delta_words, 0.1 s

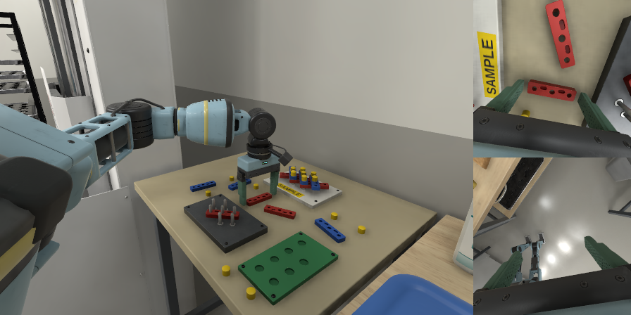R 102 92 -374, 0 100 0, 1 0 -100, 110. L 56 369 657, 0 100 0, -84 0 -54, 96. Base. Camera 388, -1 36 93, 100 2 0

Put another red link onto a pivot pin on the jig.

R right 0 L down 4 tipaway 0 close 37
